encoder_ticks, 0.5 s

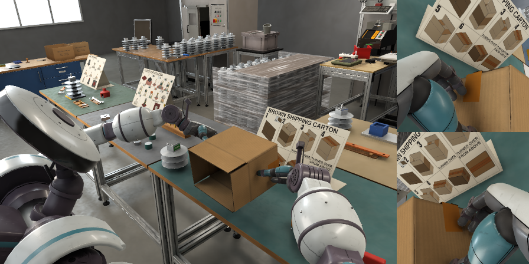R joints 119 60 -79 105 103 -42 86, 793 -115 201, -9 94 -33, 86 -9 -50, 60, tips 21 18 153, 34 99 155, 9 98 154. L joints 108 59 -64 99 110 -52 72, 804 157 204, -18 -93 -32, -87 0 50, 60, tips 22 -18 153, 30 -98 155, 6 -98 154. Torso joints 289. Base. Camera 26 -706 796, 57 72 -41, 77 -64 -5
3400,2727,1152,3247,3223,1571,3026,60,21,18,153,34,99,155,9,98,154,3279,2715,1321,3170,3299,1458,2863,60,22,-18,153,30,-98,155,6,-98,154,289,0,0,2048

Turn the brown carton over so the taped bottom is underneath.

3377,2724,1155,3225,3350,1563,3151,59,25,18,153,34,98,155,9,98,154,3270,2719,1305,3165,3382,1454,3046,60,24,-18,153,30,-98,155,6,-98,154,289,0,0,2048
